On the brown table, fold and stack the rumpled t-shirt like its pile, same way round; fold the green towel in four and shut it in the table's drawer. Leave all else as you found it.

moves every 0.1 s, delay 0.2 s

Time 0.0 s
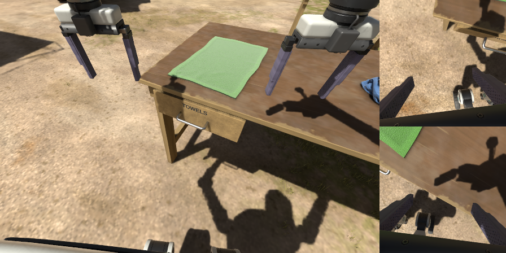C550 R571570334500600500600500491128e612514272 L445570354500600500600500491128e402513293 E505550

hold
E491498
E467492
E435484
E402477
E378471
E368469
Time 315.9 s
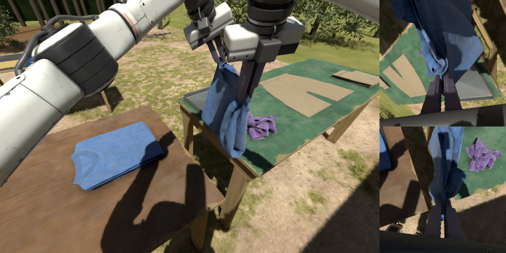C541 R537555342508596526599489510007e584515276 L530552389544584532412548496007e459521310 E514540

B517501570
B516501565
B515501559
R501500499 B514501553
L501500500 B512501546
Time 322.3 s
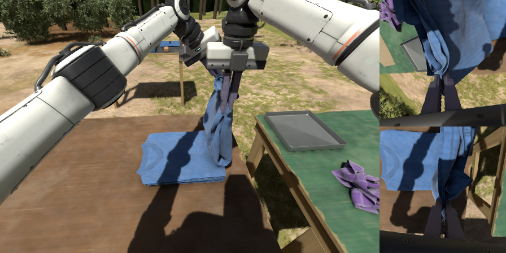C541 R527567344500600500600500497007e565521283 L532564392560578520420556522007e461529311 E514540

hold
R500500498 L502500499
R500500496 L505501496
R500500494 L508503494
R501501493 L510504492
R501502492 L512505492500501499500
R500503492 L511507492
R500504494499500501500 L508510493499500499500
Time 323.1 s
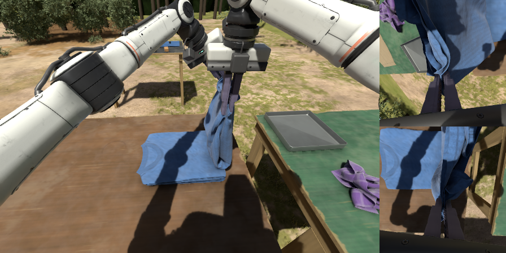C541 R527568342500600500600500497007e569522282 L536566389560578520420556522007e458532313 E514540

R499505496 L505512496
R499508498 L502514498
R498511499 L500514500
R496512499 L498514500500500501500
R494512500500499501500 L496513500500499502500
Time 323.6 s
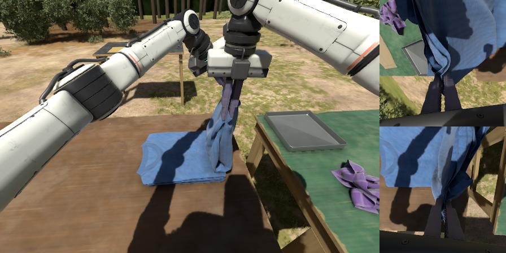C541 R527572339500600500600500497007e572524283 L539573386560577519421557521007e456538313 E514540

R491510500500498502500 L491510500499498502500
R489509499 L487508501499497503500
R489507499500499502500 L485506501499497503500
R489505500500499502500e497500500 L485505500499498503500e489498502
R489503500500499502500 L485503500499498503500
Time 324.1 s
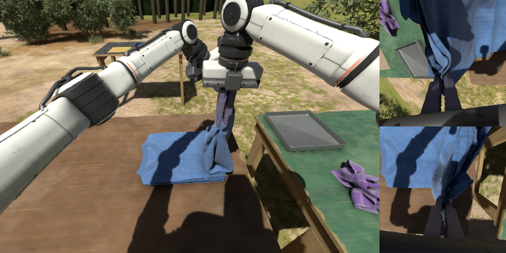C541 R523577339498600500600502499007e571528283 L534578386556580520417554518007e452541314 E514540

R489502500 L485501501
R489502500500499501500 L484502501500499502500
R490501500500499501500 L485502500499498502500
R492500500 L488501500
R494500500500500501500 L492500500500499501500
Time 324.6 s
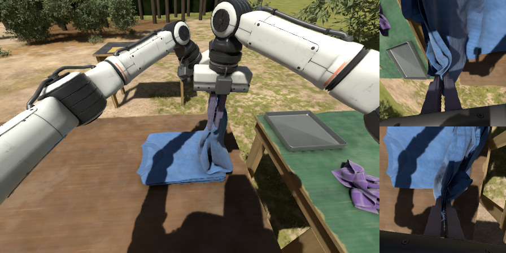C541 R516579339495600500600505501007e567528284 L525580386552583521414550514007e445540315 E514540

R497500500 L496500500
L499500500
hold
hold
hold
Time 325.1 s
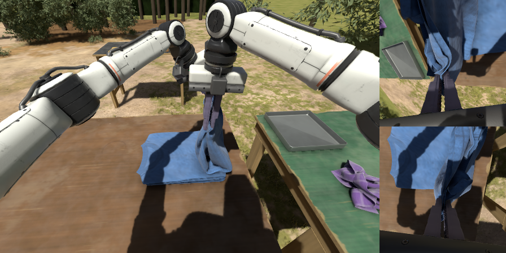C541 R515579339495600500600505501007e566528284 L523580386551584521414549513007e443541315 E514540

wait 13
R499500500 L499500500
R496501500501499501500 L495500501499500502500
R493502500501499502500 L489501501499499503500
R489503500501499503500 L484503500498498504500
R485505501501499504500 L479505501498497505500
R483507501502499504500 L477505502498497506500
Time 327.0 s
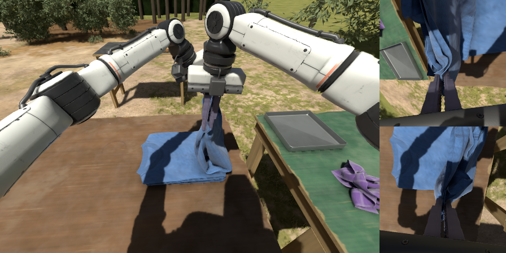C541 R513580339493600501600507502007e566529284 L519580387548585520412546512007e442540315 E514540

R484507500502498504500 L477506501497497507500
R484507500502498504500 L477507501497497507500
R484508500502499504500 L478508501497497506500
R483509500502499504500 L478509501497497506500
R484510501502498505500 L478509501498497506500
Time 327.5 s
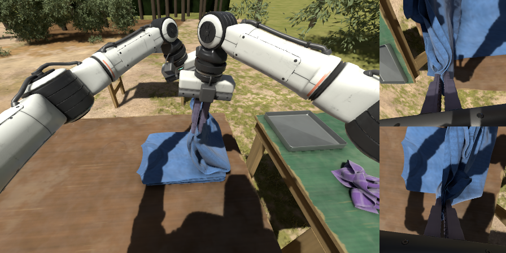C541 R503584340485599504599515505007e565533285 L506584387536592518407536504007e440539315 E514540

R485512500502498505500 L480510501498498505500
R485512500502499504500 L480512500498498504500
R485512500502499504500e499506501 L481513501498498504500
R485513500502498505500 L482514501498498504500
R486514500502498505500 L483514500499498504500
